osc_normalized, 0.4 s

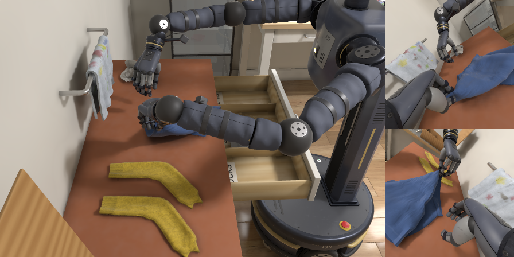R 701 33 840, 3 9 -100, 37 93 9, 35, tips 15 22 124, 21 72 125, 4 72 125, -12 73 122, -27 75 109. L 668 241 847, 11 -23 -97, -41 88 -26, 0, tips 15 -35 124, 22 -49 125, 3 -47 126, -13 -47 122, -28 -49 110. Base. Camera 573 1121 1550, -1 -77 -63, -100 1 0

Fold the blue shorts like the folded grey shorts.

[0.078, 0.265, -0.116, 0.011, -0.004, -0.009, 0.27, 0.000, 0.000, 0.000, 0.000, 0.000, 0.000, 0.000, 0.000, 0.000, 0.000, 0.000, 0.000, 0.000, 0.000, 0.000, 0.000, 0.000, 0.000, 0.000, 0.000, 0.000, 1.00, 0.000, 0.000, 0.000, 0.000, 0.000, 0.000, 0.000, 0.000, 0.000, 0.000, 0.000, 0.000, 0.000, 0.000, 0.000, 0.000, 0.000, 0.000]
